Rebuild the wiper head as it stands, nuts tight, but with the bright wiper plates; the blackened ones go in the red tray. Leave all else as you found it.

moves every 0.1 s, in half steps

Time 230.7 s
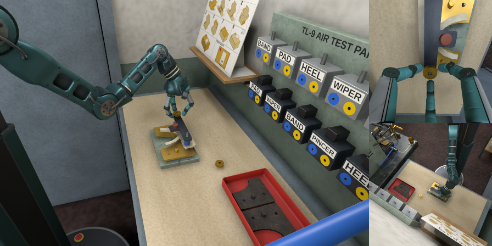C535 R494630460500600500400500508043t500470652i525515652m474515652e434597417

R502500499500396500500m498501500
R501500480500424500500
R499500456502466499500t500499500
R515500471
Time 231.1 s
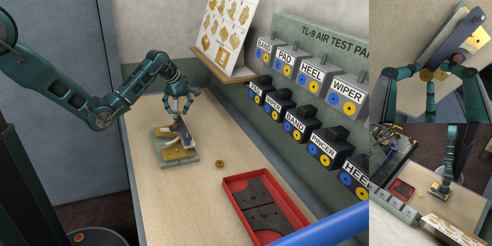C535 R494630456500600500411501455047t500468652i528516652m472516652e433602409

R544500517
R532500555
R491500572m506496499
R450504541m506497499
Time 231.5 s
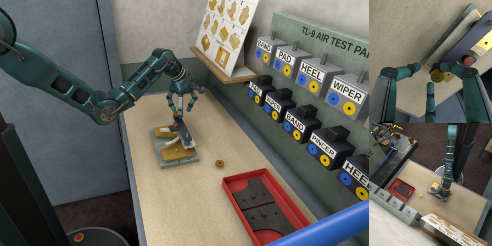C535 R497630464500600500411500455050t500468652i529517652m470517653e436597415

R430500484m502499500
R453500446i492495499
R510500430
R554504458i499499500
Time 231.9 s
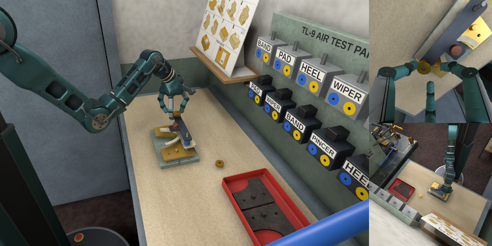C535 R491629457501600501411502455051t500462653i528516652m472516653e431603409

R570504510t500507499
R540500552t500502500
R488500569
R446502539m506497498
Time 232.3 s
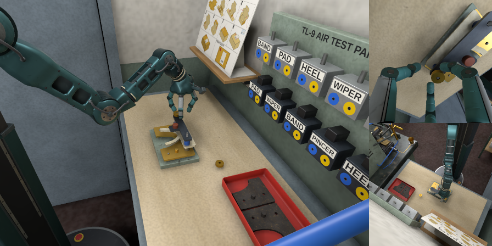C535 R497630464500600500411500455049t500468652i529517653m471517653e436597415

R430498484m502499499
R454500447i492496499
R513500430i496498499m499500500
R557502456i499499500
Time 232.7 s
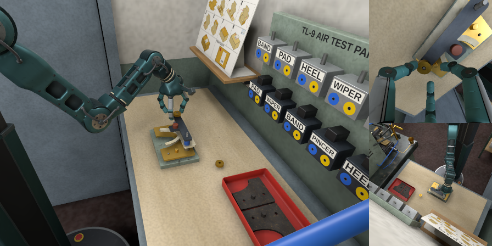C535 R491630457501600501411501455051t500462654i528516653m473516652e431603409

R569502509t500507498
R538500552t500502499
R488500569m507496499
R446502539t500499500
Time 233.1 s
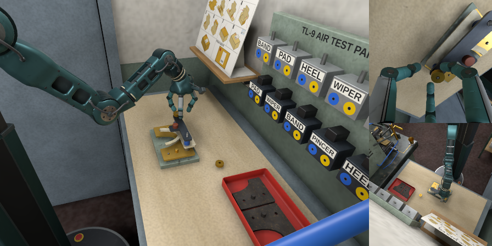C535 R497630464500600500411500455049t500468652i529517653m471517652e436597415

R430498484500500500500m502499500
R457500447i492495498
R513500430
R555502457i499499499
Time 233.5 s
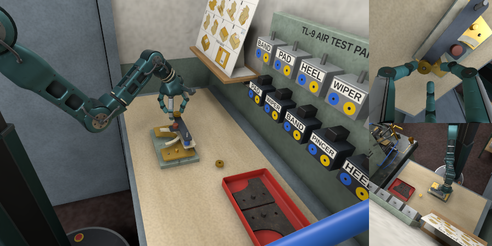C535 R491630457501600501411501454051t500462653i528516652m472516652e431603409

R569502509t500507499
R539500551i501500500
R488500569t500501500
R448502538m505497499
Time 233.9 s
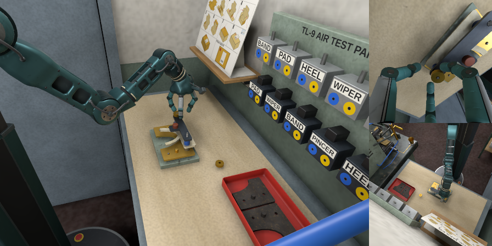C535 R497630464500600500411500455049t500468652i529517652m471517653e436597415

R430498484t500499500m501499500
R455500446i492495499
R513500430
R555502457t500504499i499499500
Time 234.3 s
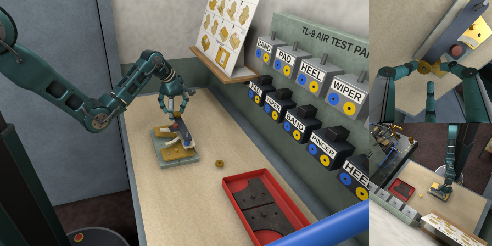C535 R491630457501600501411501454052t500462653i528516652m472516653e431603409

R569502509t500507499
R539500551t500502500
R488500569
R446502539m506497498
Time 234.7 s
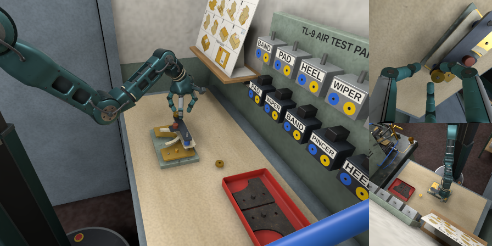C535 R497631464500600500411500455050t500468653i529517653m470517653e436597415

R430498484m502499499
R455500446i492495499
R513500430
R555502457i499499500
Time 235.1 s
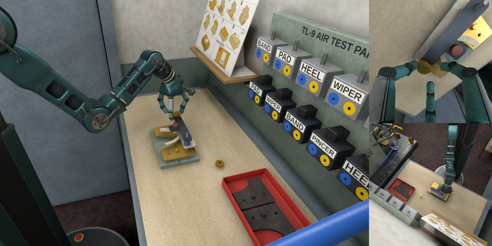C535 R491630457501600501411501454051t500462654i528516653m472516652e431603409

R569502509t500507498
R539500551
R488500569t500501500
R446502539t500499500m505497499
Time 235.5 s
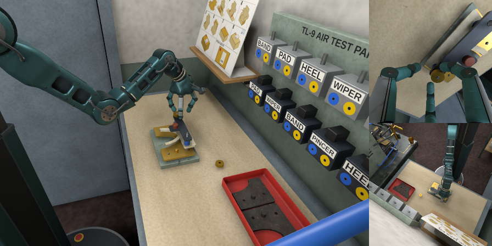C535 R497631464500600500411500455049t500469652i529517653m471517652e436597415

R430498484
R457500447i492495498m500500501
R513500430
R555502457i499499499
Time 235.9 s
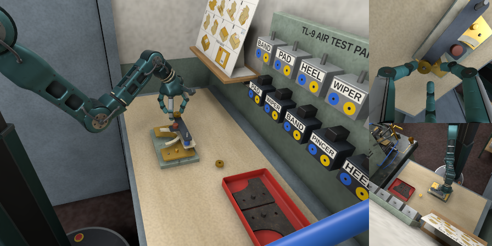C535 R490630457501600501411501454052t500462653i528516652m472516653e431603409

R570502508t500507499
R539500551i501500500m500500499
R488500569t500501500m507496498
R446502539
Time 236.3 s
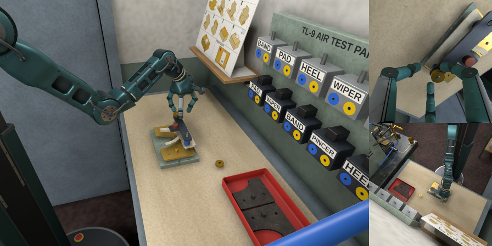C535 R497631464500600500411500455049t500468652i529517652m471517653e436597415

R430498484t500499500m502499500
R455500446i492495499
R513500430
R555502457t500504499i499499500
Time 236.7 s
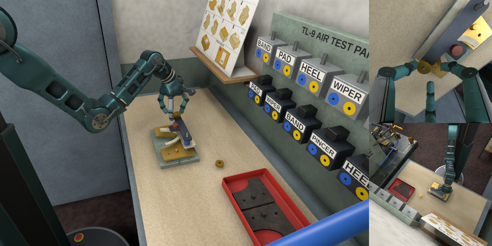C535 R491630457501600501411501454051t500462653i528516652m472516653e431603409

R569502509t500507499
R539500551t500502500
R488500569
R446502539
